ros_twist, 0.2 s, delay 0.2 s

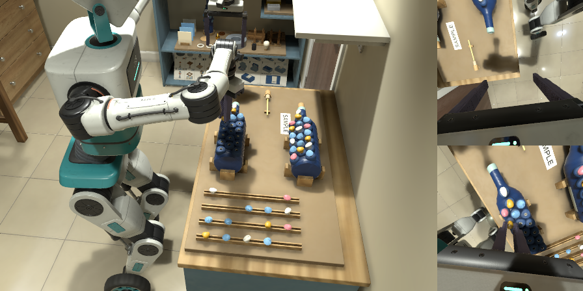R 418 29 163, 0 0 -100, 72 -69 0, 17. L 431 383 253, 0 0 -100, -99 12 0, 128. Base. Camera 385 -976 988, 1 72 -69, 100 -1 0

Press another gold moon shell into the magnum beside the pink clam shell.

right_twist: {linear: {x: 0.002, y: -0.002, z: -0.033}, angular: {x: 0.00, y: 0.00, z: 0.00}}
right_gripper: {position: 0.000}
left_twist: {linear: {x: 0.000, y: 0.000, z: 0.000}, angular: {x: 0.00, y: 0.00, z: 0.00}}
left_gripper: {position: 0.128}
cmd_vel: {linear: {x: 0.000, y: 0.000}, angular: {z: 0.00}}
